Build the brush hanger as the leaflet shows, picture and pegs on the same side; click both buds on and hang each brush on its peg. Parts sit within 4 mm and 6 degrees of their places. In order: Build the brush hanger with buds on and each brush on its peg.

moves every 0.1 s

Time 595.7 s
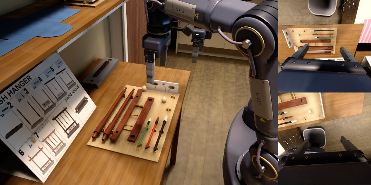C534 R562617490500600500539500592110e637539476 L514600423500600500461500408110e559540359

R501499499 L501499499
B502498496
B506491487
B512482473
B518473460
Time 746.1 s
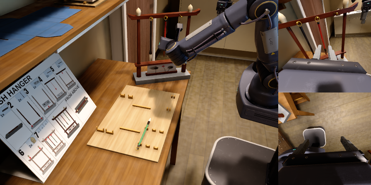C534 R614617595500600500545500589110e688539577 L534610514499519598595530495022e591547439

L502512483498513516500
L502512483498513516500
L503512483498513515500
L502512483497513515500
L502512483497513516500
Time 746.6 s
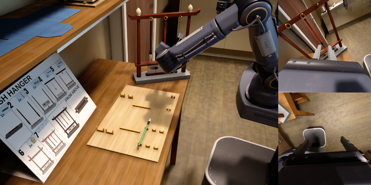C534 R614617595500600500545500589110e688539577 L534617505516525596580554473022e585552438

L502512483498513516500
L501513482498513515500
L500513481498513515500
L500512481498513515500
L500512481499513515500
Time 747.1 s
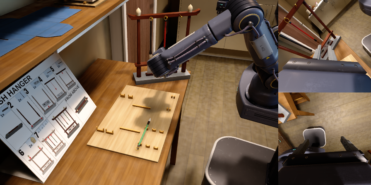C534 R614617595500600500545500589110e688539577 L534624496529534589554571455022e580556437

L500512482499513515500
L499513481498513516500
L499512481498513516500
L499512481498513515500
L498512481499513515500
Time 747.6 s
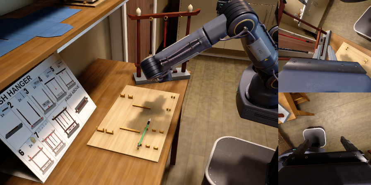C534 R614617595500600500545500589110e688539577 L533631486538546580520581444022e576560436

L497512480499514515500
L497512479498514515500
L496512479498514514500
L496511478498514514500
L495510478499514514500
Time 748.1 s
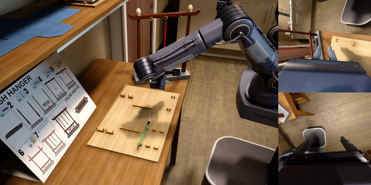C534 R614617595500600500545500589110e688539577 L530637475543558569484580442022e573563435

L494510478499515514500
L493510477498515514500
L492510477498515514500
L491509476499515513500
L491509476499515513500
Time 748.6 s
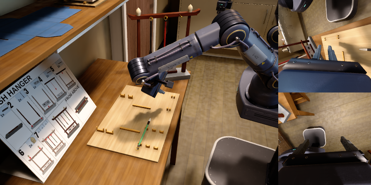C534 R614617595500600500545500589110e688539577 L526642463545570555451571450022e570567434

L490508476498515513500
L490508477498515512500
L490508476498515512500
L490508476498515513500
L490508476498516513500
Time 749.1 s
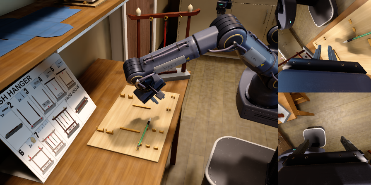C534 R614617595500600500545500589110e688539577 L520647450540582541424555465022e569569432

L489509476499516513500
L489509476499516513500
L489508476498515513500
L489507476498515513500
L488508476498515513500
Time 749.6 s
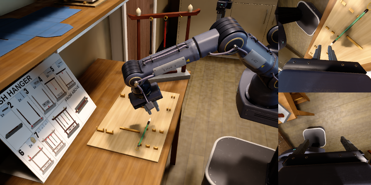C534 R614617595500600500545500589110e688539577 L514652438531590529407536488022e568571430

L488508477498515513500
L487507477498516513500
L488506476498516513500
L488507478498515513500
L488507479499515513500
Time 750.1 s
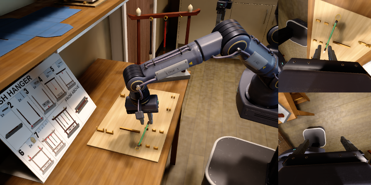C534 R614617595500600500545500589110e688539577 L506656426516597520402513514022e569572427

L488509478498515513500
L488511480498514512500
L493513487499509508500
L498513495
L501508499
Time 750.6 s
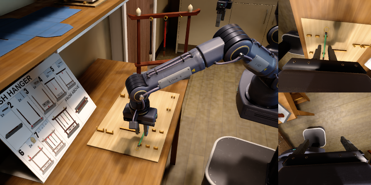C534 R614617595500600500545500589110e688539577 L502663419506598517405500530022e570574423

L501502501
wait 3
L501499500
L501503500
L501511501
L501516501
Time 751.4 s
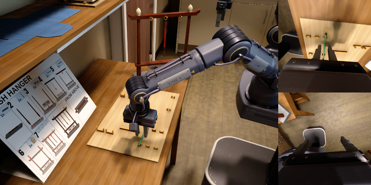C534 R614617595500600500545500589110e688539577 L502665419506598517405500530022e569575423

L501515500
L501511500
L501507500
L501504500
hold
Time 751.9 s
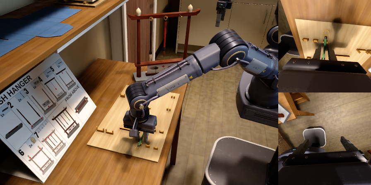C534 R614617595500600500545500589110e688539577 L502671419506598517405500530022e568578423

hold
L501498500500500501478
hold
hold
hold
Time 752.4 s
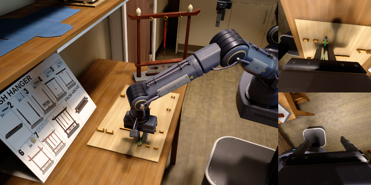C534 R614617595500600500545500589110e688539577 L502671419505598517405500530011e568577422

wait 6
L501499501
hold
hold
hold
L501486501
L502475501
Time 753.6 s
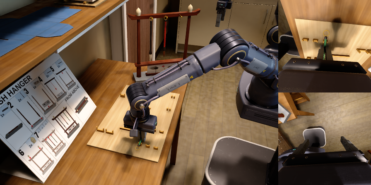C534 R614617595500600500545500589110e688539577 L502669419505598517405500530005e568577423

L503471503500498498500
L506476507500495496500
L509482514501491492500
L514486520502487489500
L515490523502485488500
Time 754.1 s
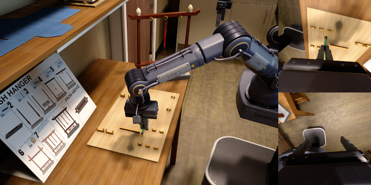C534 R614617595500600500545500589110e688539577 L506658424513597519402509518005e570572426

L515491523502485488500
L516491523502485487500
L516491523502485487500
L515491523502485487500
L515491522502485488500
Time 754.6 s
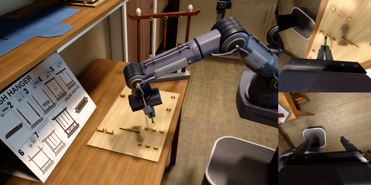C534 R614617595500600500545500589110e688539577 L513654436528592528405531492005e569571429

L515491523502484487500
L515490523502484487500
L515491524502485487500
L515490524502485488500
L515490524502485488500
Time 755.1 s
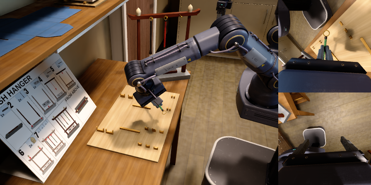C534 R614617595500600500545500589110e688539577 L520650448538583540420552468005e569569431

L514489523502484487500
L514489523502484486500
L513489523502485487500
L513489523502485487500
L513489523502485487500
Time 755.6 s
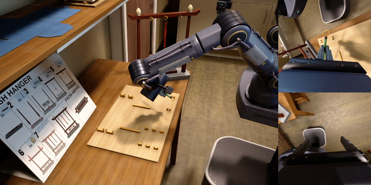C534 R614617595500600500545500589110e688539577 L527645460544572554446569451005e571566432

L512488522501485486500
L511488522501486486500
L511488522501486486500
L511487522502486486500
L510487521502486485500
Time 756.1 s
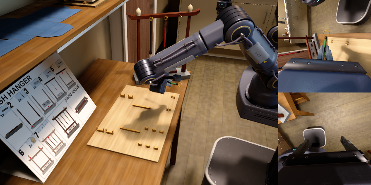C534 R614617595500600500545500589110e688539577 L532639472545560567480579443005e573563434

L509487520501487485500
L509487520501487486500
L509486521501487486500
L509486521501486485500
L509486521501486485500
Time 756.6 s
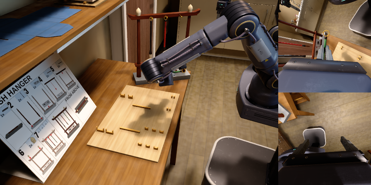C534 R614617595500600500545500589110e688539577 L537632483542547578516581443005e577560434

L509487520502487485500
L508487520502487485500
L508486520501487485500
L508486521501487485500
L508486520502487486500
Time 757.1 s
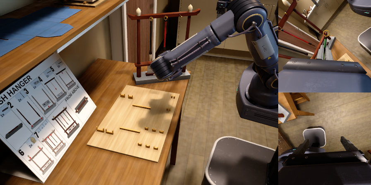C534 R614617595500600500545500589110e688539577 L541626494533535588549573453005e581555435

L508485521502486485500
L508485520502486485500
L507485520502487485500
L507485519502488485500
L507485520502487485500
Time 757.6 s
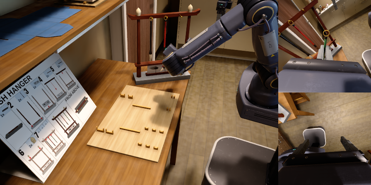C534 R614617595500600500545500589110e688539577 L544618504519524595577557470005e588550436

L507485519501487485500
L507485520502487485500
L506485520502487485500
L506485519502487485500
L506485518502487485500
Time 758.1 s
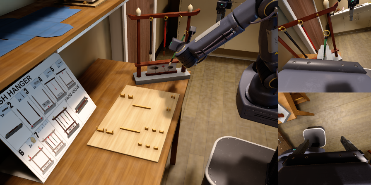C534 R614617595500600500545500589110e688539577 L547611515502519598594533492005e598545437

L507486518502488485500
L507486518502488485500
L506486519502487486500
L505486521502488486500
L504488523502489487500
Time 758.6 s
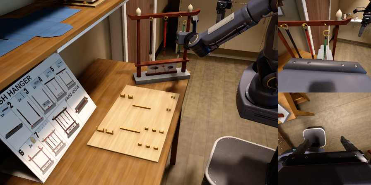C534 R614617595500600500545500589110e688539577 L549604525485517597599507514005e607541436

L502493520501493492500
L500497515
L500498508
L500499502
hold
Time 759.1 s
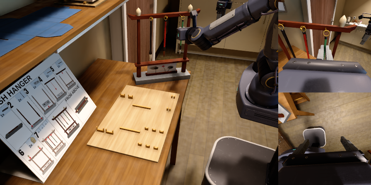C534 R614617595500600500545500589110e688539577 L549602532480518596598500520005e607541437

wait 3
L500499499
hold
hold
L501500499
hold
hold
L499499502
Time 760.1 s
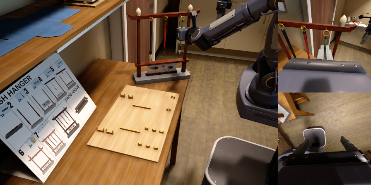C534 R614617595500600500545500589110e688539577 L549602531480518596598500520005e607541437

L498498505
L499498508
L500499509
L499499513
L498500515
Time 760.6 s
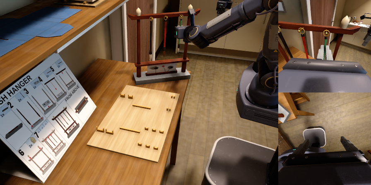C534 R614617595500600500545500589110e688539577 L548602537480518596598500520005e604542439

L498502511
L500502504
L501502500
hold
hold
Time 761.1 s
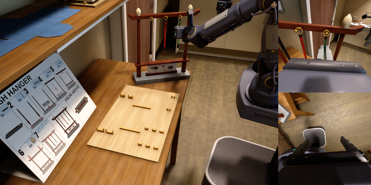C534 R614617595500600500545500589110e688539577 L547603539480517596598500520005e601542440

hold
L501499500500500500521
hold
hold
hold
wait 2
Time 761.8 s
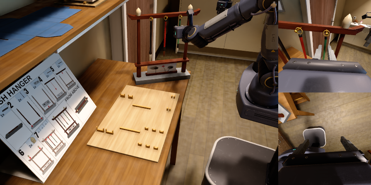C534 R614617595500600500545500589110e688539577 L547603539480518596598500520025e601542440

hold
hold
L503499488
L507499470
L510497455
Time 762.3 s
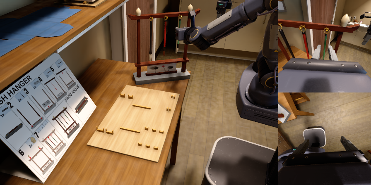C534 R614617595500600500545500589110e688539577 L549603531480518596598500520026e605542438

L511494450
L511490452
L511488452
L509491463
L505495480
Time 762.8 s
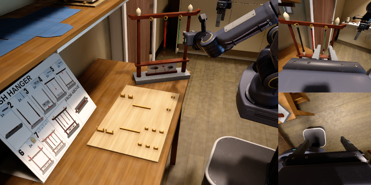C534 R614617595500600500545500589110e688539577 L554599509480517596598500521026e622539434

hold
hold
hold
hold
hold
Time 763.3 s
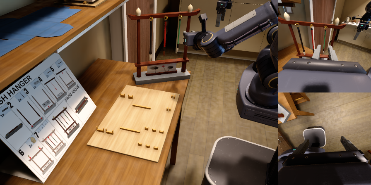C534 R614617595500600500545500589110e688539577 L553599509480518596598500520026e623539434

hold
hold
hold
hold
hold
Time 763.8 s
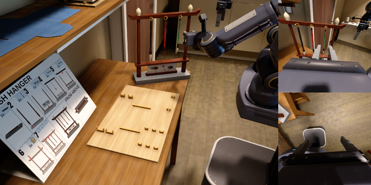C534 R614617595500600500545500589110e688539577 L553599509480518596598500520026e623539434

done
